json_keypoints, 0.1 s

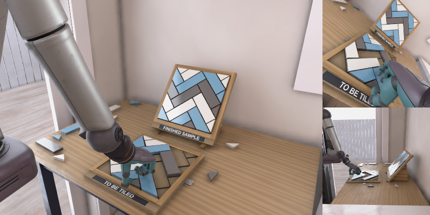R 298 -278 27, 0 0 -100, 99 -16 0, 21, tips 17 22 106, 17 72 108, 6 44 74, -10 40 65, -22 40 58. Base. Camera -192 -581 501, 84 38 -40, 41 -91 0
{"arm": {"points": [297.3, -278.2, 147.4, 277.4, -274.5, 27.4, 317.7, -281.1, 27.5], "thumb": [16.6, 21.9, 106.4], "index": [16.6, 72.0, 108.0], "middle": [6.4, 43.5, 73.8], "ring": [-9.9, 40.2, 65.4], "little": [-21.6, 40.0, 58.2]}, "base": [0.0, 0.0, 0.000]}

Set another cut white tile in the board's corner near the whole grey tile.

{"arm": {"points": [322.7, -253.5, 163.2, 302.4, -252.6, 43.2, 343.7, -253.4, 43.3], "thumb": [16.6, 22.1, 106.3], "index": [16.6, 72.1, 108.0], "middle": [6.4, 43.1, 73.4], "ring": [-10.4, 40.3, 65.6], "little": [-21.6, 39.1, 59.1]}, "base": [-0.1, 0.1, 0.000]}
